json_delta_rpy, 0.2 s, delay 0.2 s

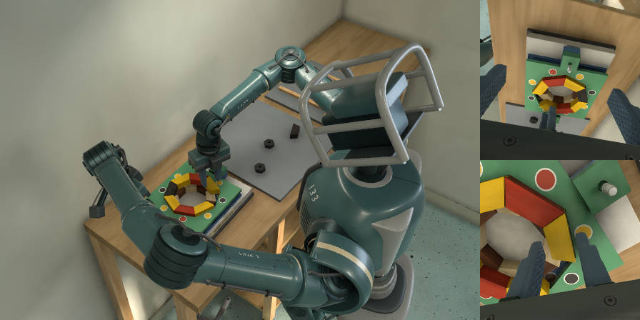R 454 -115 103, -1 1 -100, -58 -82 0, 35. L 510 157 255, -7 -28 -96, 97 -26 0, 110. Base. Camera 6 758 1139, 27 -66 -70, -93 -38 0

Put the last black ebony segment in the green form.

{"right": {"position": {"x": -10.3, "y": -27.3, "z": 18.4}, "rotation": {"roll": 0.0, "pitch": -0.1, "yaw": -3.1}}}
